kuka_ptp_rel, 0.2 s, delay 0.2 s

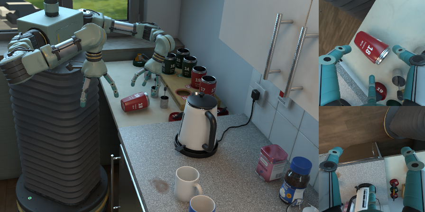R joints 106 56 -83 108 -125 136 95, 439 -300 1124, 0 0 -100, 0 100 0, 142, tips 0 -82 147, 71 41 147, -71 41 147. L joints 76 37 -73 97 -112 112 134, 454 118 969, -28 -33 -90, -38 90 -22, 108, tips 0 62 147, 53 -31 147, -54 -31 147. Torso joints 381. Base. Camera 1125 -1365 1827, -31 80 -51, 91 40 6

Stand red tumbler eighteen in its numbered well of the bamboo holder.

L: PTP_REL {A1 -2.67, A2 -0.46, A3 -0.18, A4 1.17, A5 -1.27, A6 -2.29, A7 1.80}
L: GRIP(108.2)
